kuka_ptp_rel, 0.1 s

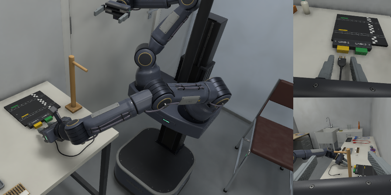R joints 54 -45 -26 127 62 89 76, 217 -332 373, 96 27 -7, 27 -96 -1, 110. L joints -25 85 -11 32 54 57 88, 635 -246 33, 2 -84 -54, -100 -3 0, 34. Torso joints 429. Camera 992 385 790, -68 -39 -63, -59 79 16

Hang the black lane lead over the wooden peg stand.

L: PTP_REL {A1 -0.20, A2 -4.00, A3 0.50, A4 6.94, A5 1.24, A6 -4.25, A7 -1.40}
